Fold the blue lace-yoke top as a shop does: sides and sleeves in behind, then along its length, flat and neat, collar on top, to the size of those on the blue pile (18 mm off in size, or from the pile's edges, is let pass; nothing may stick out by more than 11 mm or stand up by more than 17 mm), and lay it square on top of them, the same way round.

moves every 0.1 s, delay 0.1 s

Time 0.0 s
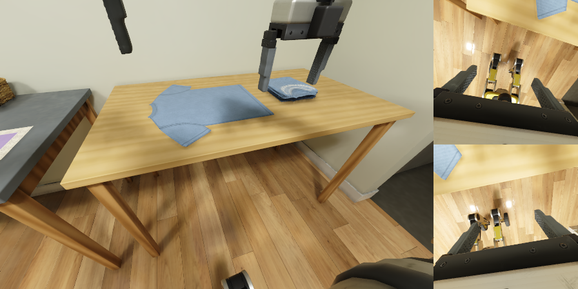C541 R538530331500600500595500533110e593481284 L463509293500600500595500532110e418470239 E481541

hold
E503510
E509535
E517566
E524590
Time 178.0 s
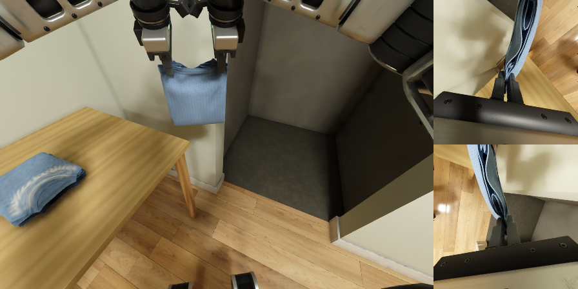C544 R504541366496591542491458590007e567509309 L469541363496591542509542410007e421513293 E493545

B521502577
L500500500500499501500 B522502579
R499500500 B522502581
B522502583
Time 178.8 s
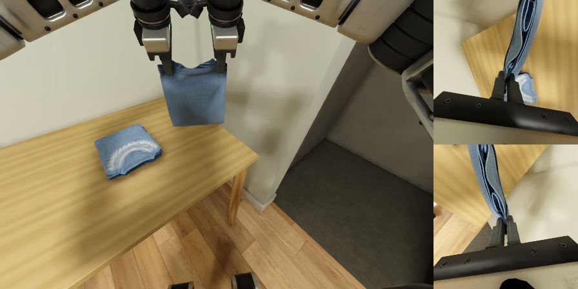C545 R504541366496591542490458590007e567509309 L468541363495591542509542410007e421512293 E493545

B521502578
B520501575
B519501571
B518501566
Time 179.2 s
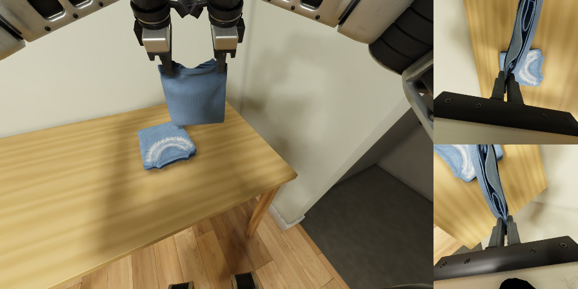C545 R504541366496591542490458590007e567509309 L468541363495591542509542410007e421512293 E493545

B516501561
B514501555
B513501548
R501499500 B511500541
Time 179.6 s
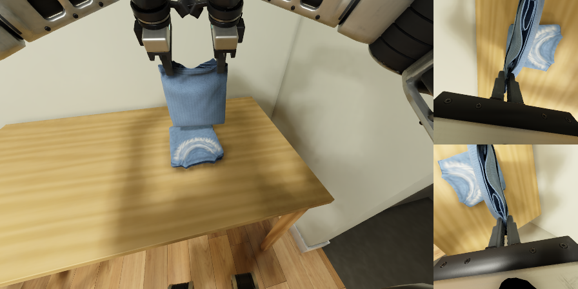C545 R504541366496591542490458590007e567509309 L468541363495591542509542410007e421512293 E493545

L501500500 B509500534
L501499500500500500500 B507500527
R501500499 L501499500 B505500519
B503500511
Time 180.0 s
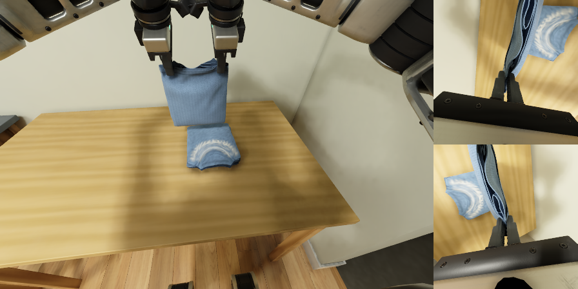C544 R504541366496591542490458590007e567509309 L469541363495591542509542410007e421512293 E493545

R502500500 L502500500
hold
hold
hold
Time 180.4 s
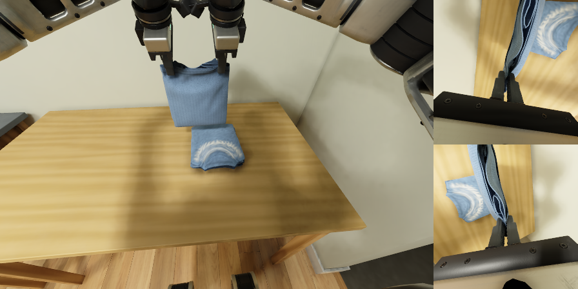C544 R504541366495591542490458590007e567509309 L469541363495591542509542410007e422512293 E493545

hold
hold
hold
hold
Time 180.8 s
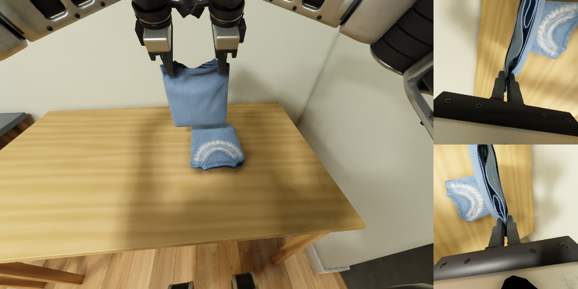C544 R504541366495591542490458590007e567509309 L469541363495591542509542410007e422512293 E493545

hold
R501500501 L501500501
R503500507501500500500 L503500507501500500500
R506500513502501500500 L506500513502500500500
R509501517503501500500 L509501517503500500500
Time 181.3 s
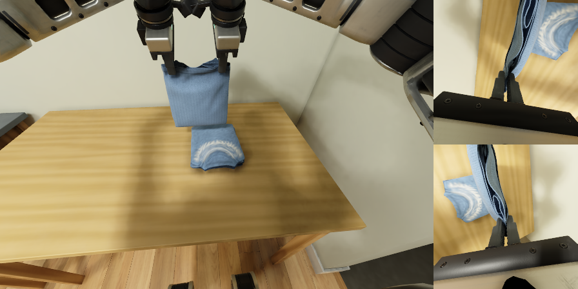C544 R505541368495590543490457590007e568510309 L470541365495590543509543410007e423512293 E493545

R510502519503500500500 L510502518504500500500
R510502520504500501500 L509502519504500500500
R509503520504500501500 L509502519504500500500
R509504520504500500500 L509503519504500500500
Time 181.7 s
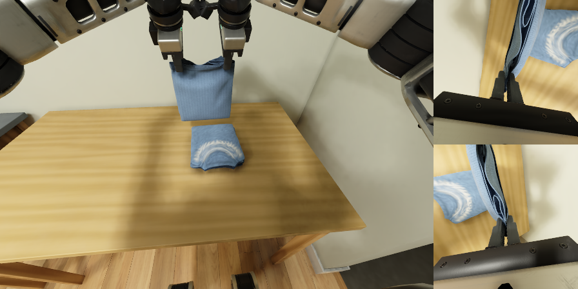C544 R509541377495588547491452588007e568511309 L474542373495588547509547412007e430513295 E493545

R508504519504500500500 L509504519504500501500
R507504518504499500500 L507505518504500501500
R506505516505500500500 L506505516505500500500
R505507514505500500500 L505507514505500500500
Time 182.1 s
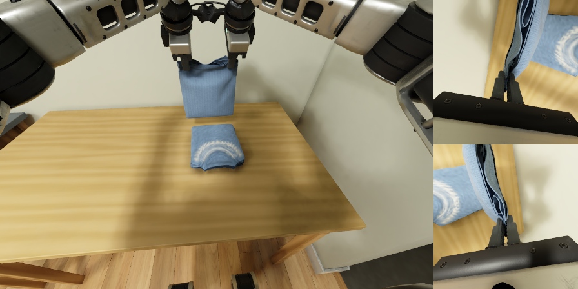C544 R513543385495585552491448585007e568513310 L477544381494585552508552415007e437514297 E493545

R503508512504500501500 L504508512504499500500
R504510511504500501500 L503510511504499500500
R503512509504500500500 L503512509504500500500
R502513508503500500500 L502513508504500501500
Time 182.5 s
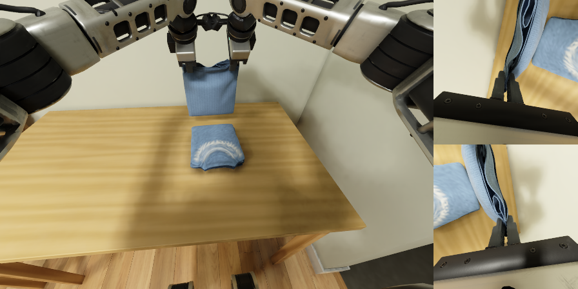C544 R514547390494582557492442581007e569516310 L479548386494582557509557418007e441517298 E493545

R501513506503500501500 L501512506503500501500
R501513505503500500500e503503500 L501512505503500500500
R500511503503500500500 L500511503
L499507502502500500500
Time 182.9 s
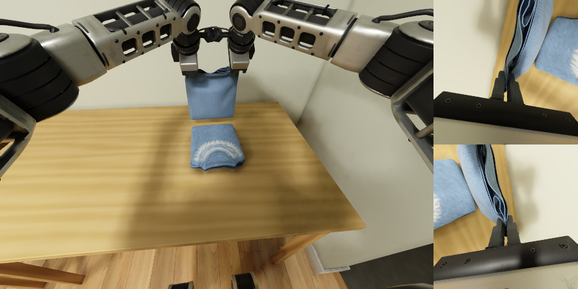C545 R515553392494579561492439579007e571519311 L480553389493579561508561421007e441520298 E493545

R500502500
R500500500
hold
hold
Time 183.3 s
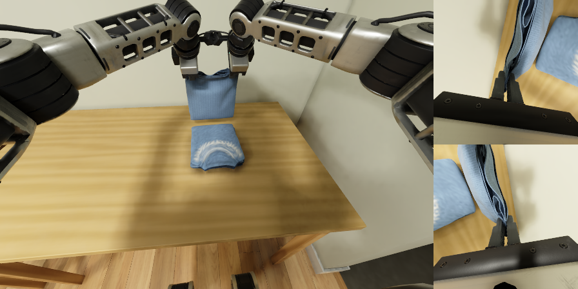C544 R515554393494579561492438578007e571519311 L479554389493579561508562422007e440522299 E493545

hold
hold
hold
hold
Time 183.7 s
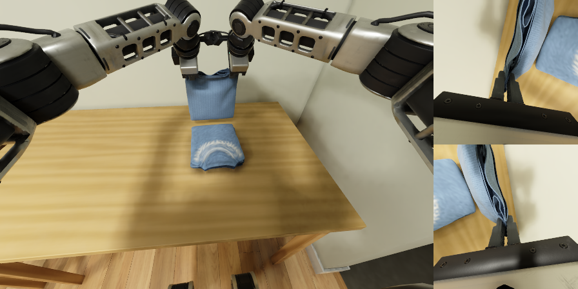C544 R515554393494579561492438578007e571519311 L479554389493579561508562422007e440522299 E493545

hold
hold
hold
hold
hold
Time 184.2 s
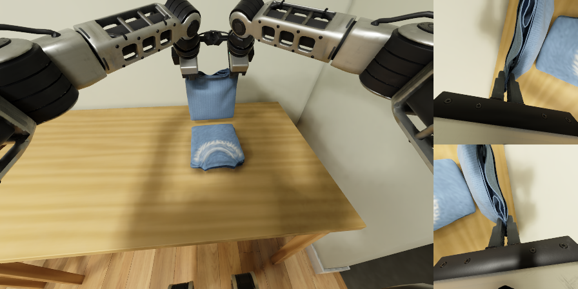C544 R514554392494579561492438578007e571519311 L479554389493579561508562422007e440521299 E493545

R501503500 L501502499
R501506499500499500500 L501505498
R501508498 L500508497
R501508496 L500508496500501500500
R501508495 L501508495e494500500
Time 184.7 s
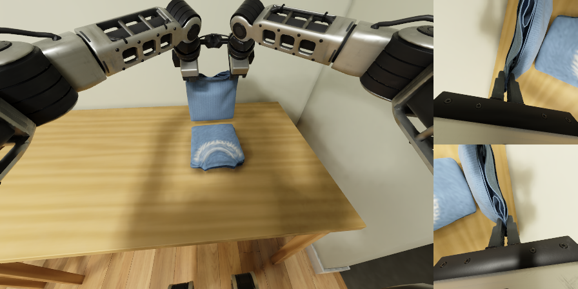C544 R515556392493579561491438578007e572520311 L480556388493579561508562422007e439522299 E493545

R500508494 L501508495
R501507494 L501507493
R501507492 L500508491
R501507489501500500500 L500508489
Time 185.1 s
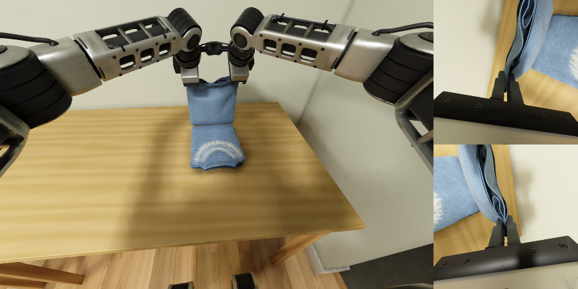C544 R515560390493579561491438578007e574522310 L480560386494579561508562422007e436523298 E493545

R501508487502500500500 L501507488501500500500
R502508486502500500500 L502507486503500500500
R502508484502500500500 L502507484503500500500
R502508483502500500500 L501508484503500500500
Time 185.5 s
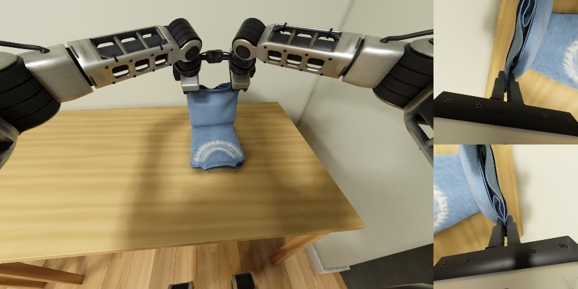C544 R516563384493577563491437577007e579523309 L481563381494577563508563423007e431525298 E493545

R502508483503500501500 L502508483
R502509484503500501500 L502509483502499501500
R502510483503500500500 L501510483503499501500
R501510482504500500500 L502511482504500500500
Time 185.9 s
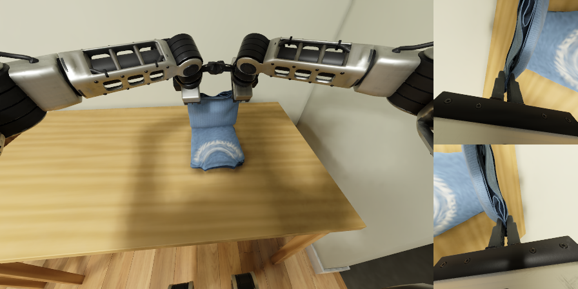C544 R517567377492575566492433574007e585525307 L481566373493575566508566425007e426526296 E493545

R502510481504500500500 L502511481504500500500e490503497
R502511481504500500500 L502511481504500500500e491502497
R502512482504500500500 L502511482504500501500
R502514482504500501500e508505496 L501513482504500501500
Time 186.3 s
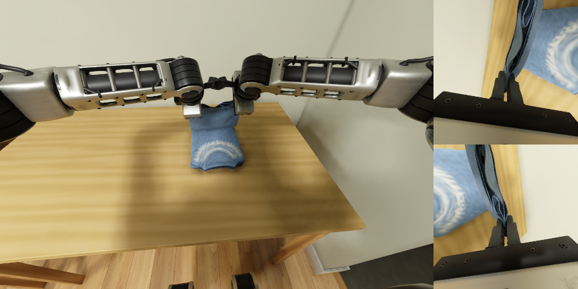C544 R517571369492570571492429570007e589528306 L482571365493571570507571430007e421528295 E493545

R502513483504500501500 L502513482504500500500
R502514483504500500500 L502515482504500500500
R502516483504500500500 L501515483505500501500
R502517483505500500500 L501516484505500501500
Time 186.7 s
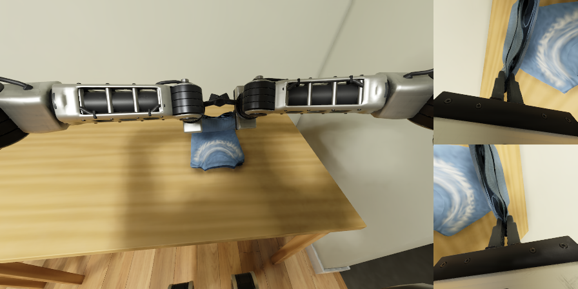C544 R518577361492566575493425566007e592530304 L483577357493566575507575434007e419531294 E493545

R501516484505500501500 L502516485505500500500
R501516486505500501500 L502517486504500500500
R502517487504500500500 L501517486504500501500
R502516489504500500500 L501516488504500501500
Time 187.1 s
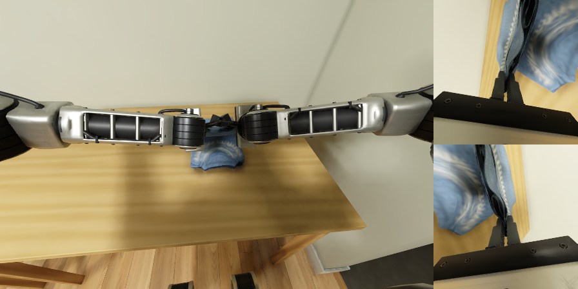C544 R519584354491560579494420560007e594536303 L484584351492561579506580440007e418536294 E493545

R501515490504500500500 L502515490504500501500e505508501
R501515491504500501500 L501515491504500500500
R501515491504500501500 L501514491504500500500
R501514492504500500500 L500514492504500501500
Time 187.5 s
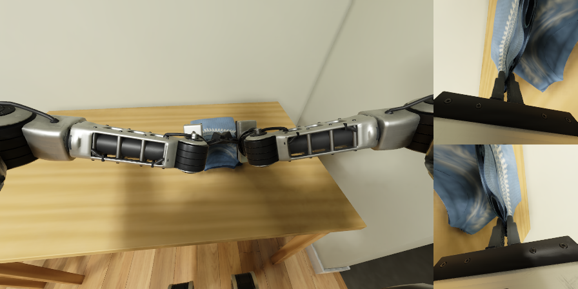C544 R519591350491556583494417555007e594541302 L484590346492556583506583445007e420540294 E493545

R500514493504500500500 L501514493504500501500
R500514494504500500500 L501514494504500500500
R501512494503500500500e498508499 L500513494503500500500
R501512495503500500500e497506500 L500512495503500500500
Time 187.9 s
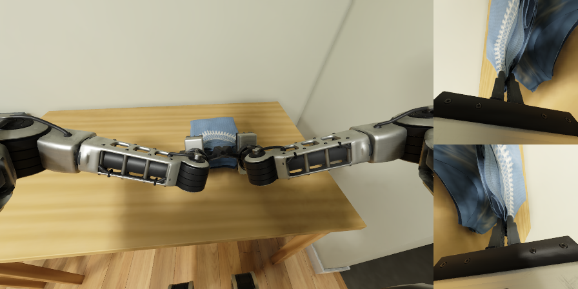C544 R520597347491550586494414550007e593547301 L484596343492551586505586450007e421546294 E493545

R500512496503500500500 L501511495503500500500
R500511496503500501500 L501511496503500500500
R500509497 L500509497503500501500
R501506498501500500500 L500506498
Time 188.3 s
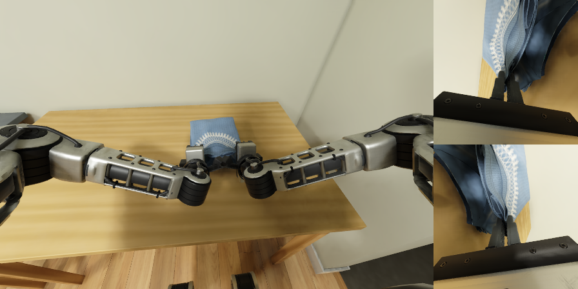C545 R520602345490547588495411546007e592550301 L485602341492547588505588453007e422550293 E493545

hold
L500500500
hold
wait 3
R500502498501501500500 L500502499
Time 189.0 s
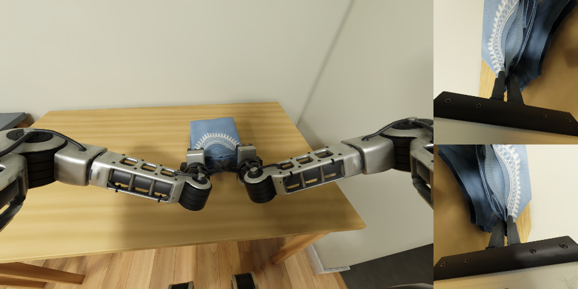C544 R520603344490546588495411546007e592551301 L485603341491545589504589455007e423551293 E493545

R500504497 L501505498500499499500
R500505497 L501506497
R500504499500500500507 L501504498500500500507
R500501500 L500501500
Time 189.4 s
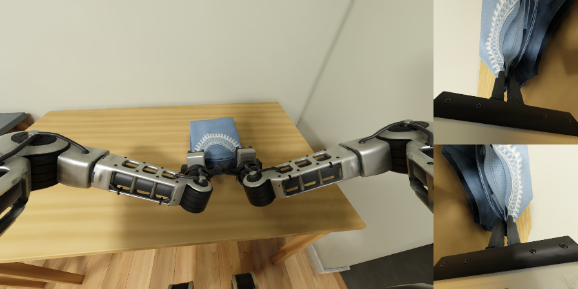C544 R520605343491545589495411545007e592553301 L485605340491545589505589455007e423552293 E493545

R500498501500500500517 L500500500499500500513
R500496502 L500497502
R500497503499500500512 L500497503499500500512
R500494504 L500494504
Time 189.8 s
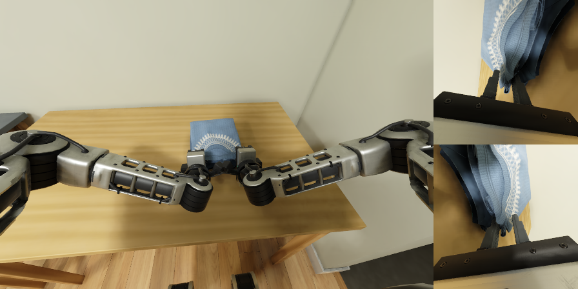C544 R520603344491544589495410544037e592552301 L485603341490545589505589455037e423552293 E493545

R500495503500500500507 L500496503499500500507e500493502
R500495500 L500496500500500500500
R500497497 L500497497
R500497494 L500497494
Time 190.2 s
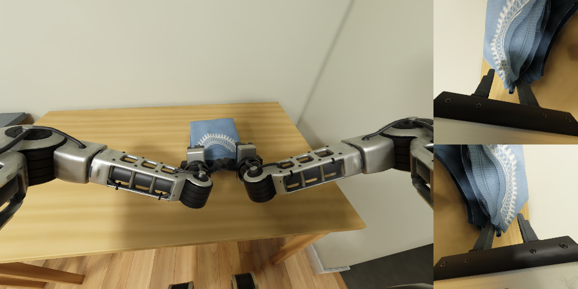C545 R520602344491545589495411545044e592551301 L485602341490546588505589455044e423550293 E493545

R501498491 L501498491
R501500489 L501499489
R501500488 L502500488
R501500487 L501500487
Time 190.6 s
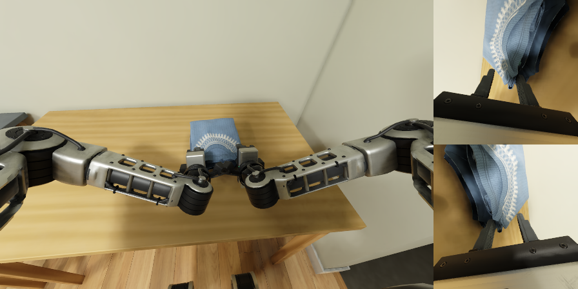C544 R520601340491545589495411545044e593552300 L485601337491546588505589455044e423550293 E493545

R502500486e499501500 L502500486
R502500485499500500500 L502499485499500500500
R501498485498500500503 L502498485498500500504
R501496484497500500500 L501496485497500499500
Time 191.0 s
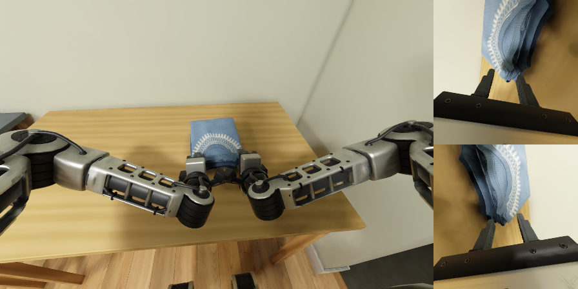C544 R521601334491546588495411546044e593552300 L486601330491547588505589454044e424552293 E493545

R501493484496500499506 L501494484495500499504
R501490485493500499500 L501489485493500500500e499492502
R501486487491500499504 L502485487492500500504
R502483491490501499500 L502483490490500499500
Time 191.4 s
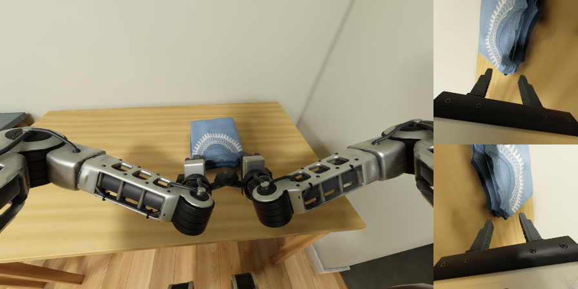C544 R521597327491553584495415553056e594552300 L486597324491554584505584447057e423551293 E493545

R501482494490501499500 L500483494490499499500
R500488497493500499500 L500488497493500499500
R500496499 L500496499
hold
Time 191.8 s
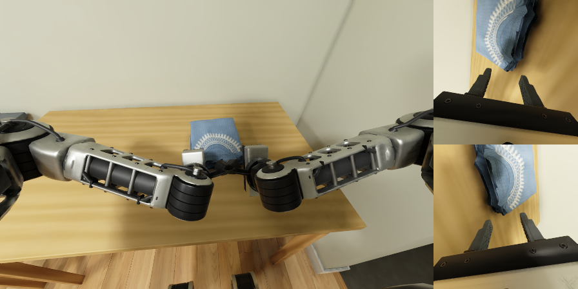C544 R522591325493563577494422563056e595547300 L487591321492564577507577437057e421547294 E493545

hold
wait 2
R500501499
hold
hold
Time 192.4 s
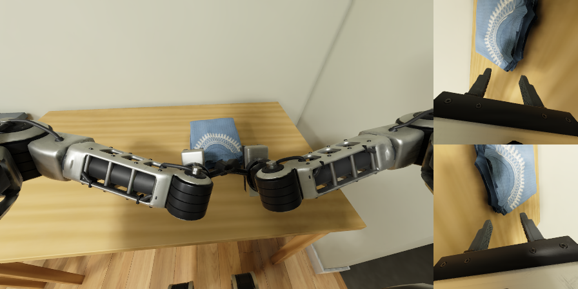C544 R522592325493563577494422563056e595547300 L487591321492563577507577437057e421547293 E493545

hold
R503497502498500500506 L497498501498500500505
R506495504495499500513 L493496502496500500512
R508494506494499500500 L490494504494500500500
R508493507493500500507 L489493505493500499507
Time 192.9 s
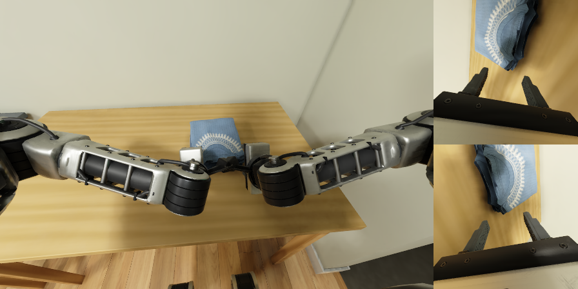C544 R523590326492565575493424565069e597545299 L485590322492566575507575435069e419546293 E493545

R509493508492500499500 L488493506493500499500
R510493509492500499507e511482494 L487493506492500499508
R512493510491500499500e513483492 L485493507491500499500
R512492511490500499507 L484493508491500499507
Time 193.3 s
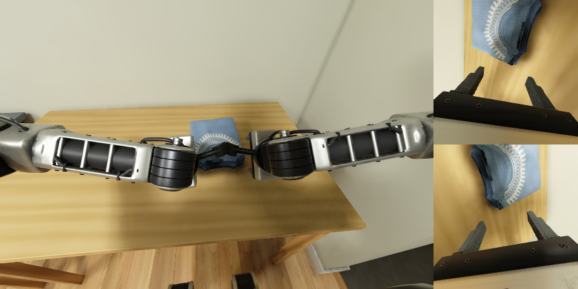C544 R527588329493573567492432573083e603539297 L480587324493574567508568427084e412542291 E493545

R513493513490500499500 L483494510490500499500
R513494514490500499506 L482494511489500499505
R514494514489500499500 L482494511489500499500
R514494515489500499505 L482494511490500499506
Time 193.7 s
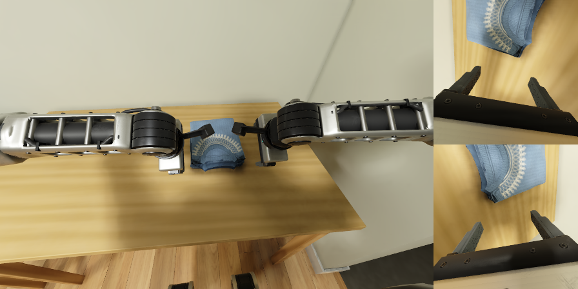C544 R533585334494583556491444582096e607534293 L473585328494583555509556417096e405538287 E493545

R514495516489500499500 L482495512490500499500
R514495516489500499504 L482495513489500499504
R514496516490500499500 L482496513489500499500
R513496516490500499503 L483496513490500499500
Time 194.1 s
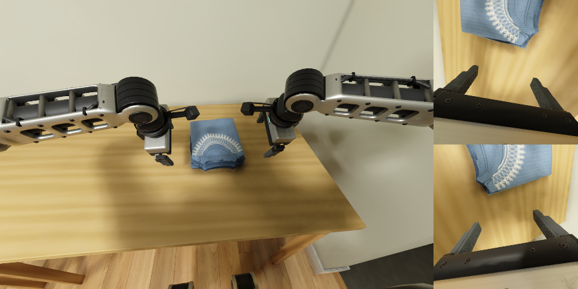C544 R539583341495591541490459591105e608531292 L465583333496591541509542409106e401536284 E493545

R512497516490500499500 L483497513491499499500
R511497515491500499500 L484497513491499499505
R510498514492500499500 L486498512492500499500
R509498512494500499500 L488498510493500500500
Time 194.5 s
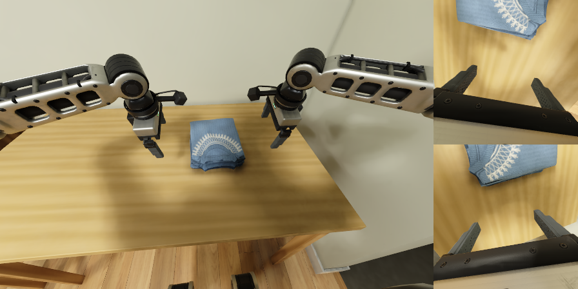C544 R544581348496596527490473596108e607530294 L458581339497596527511527404110e400534283 E493545

R506499507496500499500 L493499506496500500500
R502500503 L498500502
hold
hold
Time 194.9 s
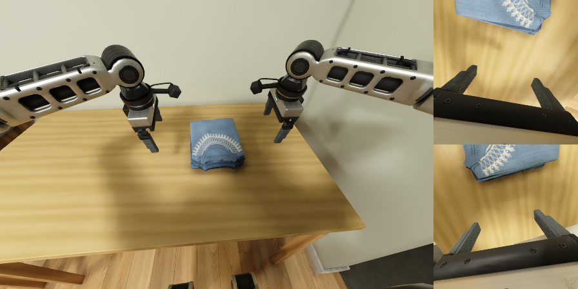C544 R546581351497598520489480597108e605529295 L455581342498598521510521403110e401534284 E493545

B501500500
B510500500
B524500500
B535500500
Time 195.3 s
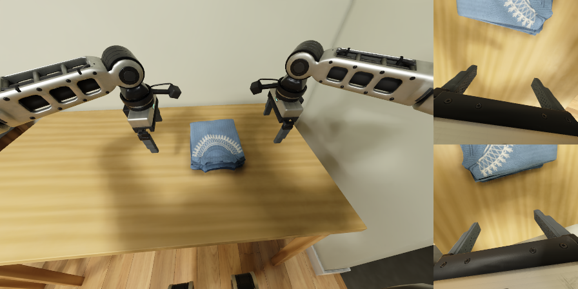C544 R546580351497598521489479597108e605530295 L455580342498598522510522403110e401534284 E493545

B535500500
B524500500
hold
hold
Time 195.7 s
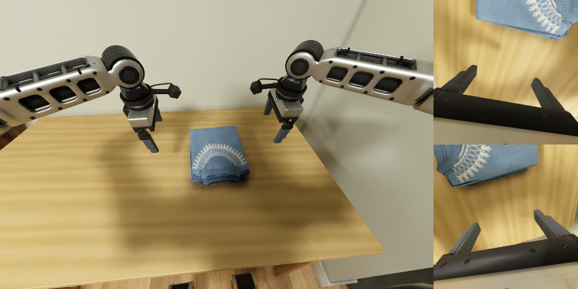C545 R546581351497598520489480597108e605529294 L455581341498598521510521403110e401534283 E493545

hold
hold
hold
hold
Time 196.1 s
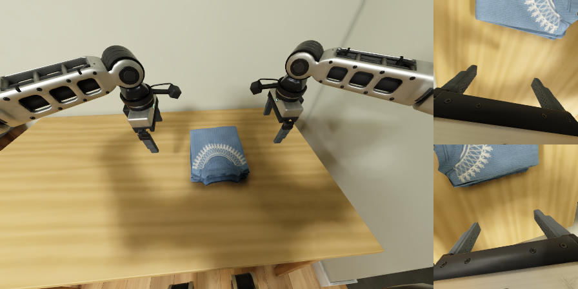C545 R546581351497598520489479597108e605529295 L455581341498598521510521403110e401534284 E493545

R492500502499500500494
R483500504499501499486
R478501504498500499500
R476501505498500500491
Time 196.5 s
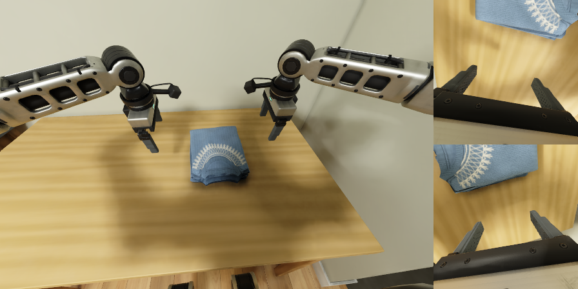C545 R542581352498598519490481598094e602529298 L455581341498598521510521403110e401534284 E493545

R474502505498500500500
R472503505497500500490
R471504505497500500500
R470504506497500499490
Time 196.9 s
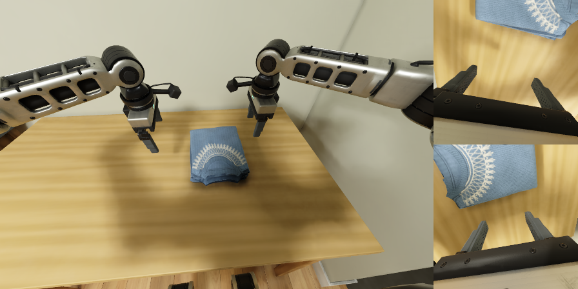C544 R530582354498599515490485598075e592530304 L455581341498598521510521403110e401534284 E493545

R468504505497500499500
R467505504496500500490e468500511
R466506504496500500500e466501510
R465507504496500500488e463503510
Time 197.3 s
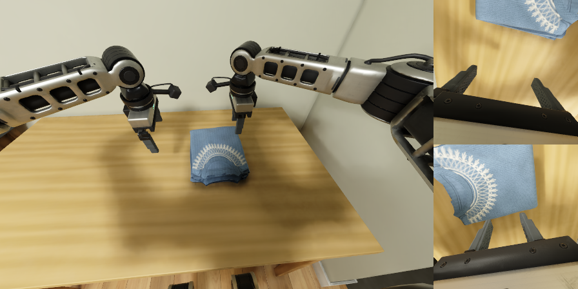C544 R516584356499600509490491599055e578531310 L455581341498598521510521403110e401534284 E493545

R463510503496500500500e460503508
R463511503496500500494
R466512503496500499500
R472514502496500500500
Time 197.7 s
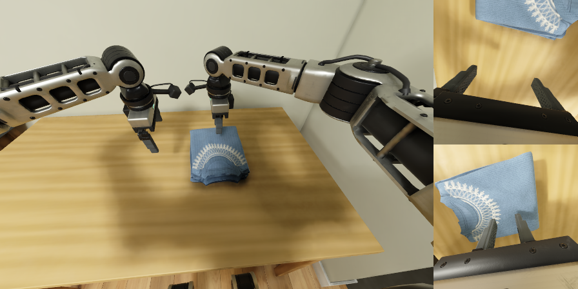C544 R501588358500600503490497599037e561532313 L455581341498598521510521403110e401534284 E493545

R481514502
R489515501500500500500
R493515500
R495516500
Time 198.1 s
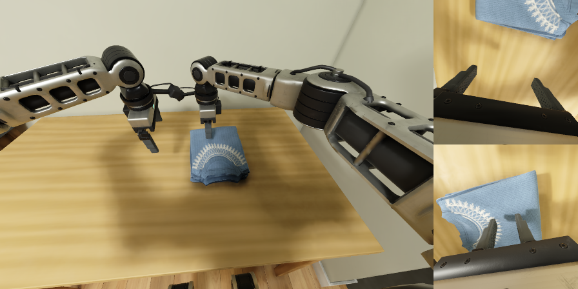C544 R493595358500600500490500599037e549535313 L455581341498598521510521403110e401534284 E493545

R498515501
R499514501
R499513500
R499512499500500500497
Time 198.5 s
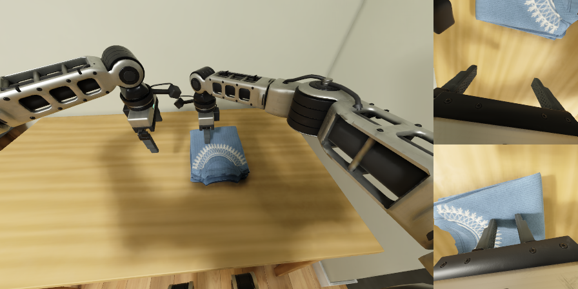C544 R492601358500600500490500599037e547539312 L455581341498598521510521403110e401534284 E493545

R500510500
R500508500
R500505500
hold
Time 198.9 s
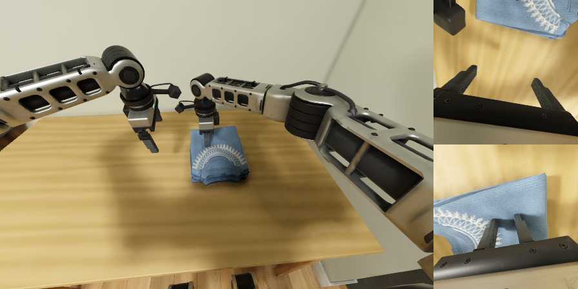C544 R492605358500600500490500599034e546541312 L455581341498598521510521403110e401534284 E493545

hold
hold
R501500500500500500503
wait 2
R500501500500500500497
